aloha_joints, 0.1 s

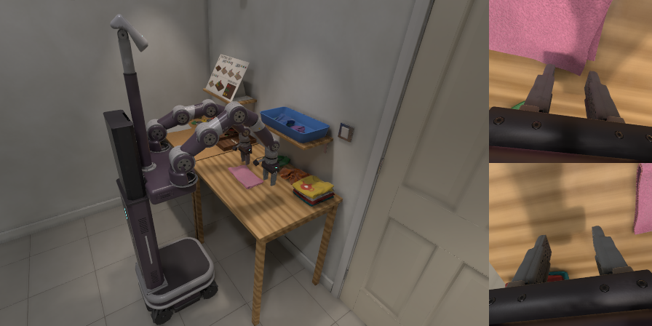R joints 10 49 -3 94 1 39 -11, 514 -271 119, 1 1 -100, -1 100 1, 56. L joints -13 62 7 65 -1 42 13, 583 74 50, 6 0 -100, 0 100 0, 41. Torso joints 679. Base. Camera -288 -1237 951, 48 72 -50, 84 -54 2
[-0.220, 1.089, 0.119, 1.138, -0.016, 0.730, 0.234, 0.44, 0.183, 0.861, -0.055, 1.647, 0.010, 0.682, -0.196, 0.59, 0.679, 0.000, 0.000, 0.000]

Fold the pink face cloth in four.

[-0.223, 1.099, 0.118, 1.130, -0.016, 0.730, 0.235, 0.44, 0.182, 0.862, -0.056, 1.646, 0.009, 0.683, -0.197, 0.59, 0.679, 0.000, 0.000, 0.000]
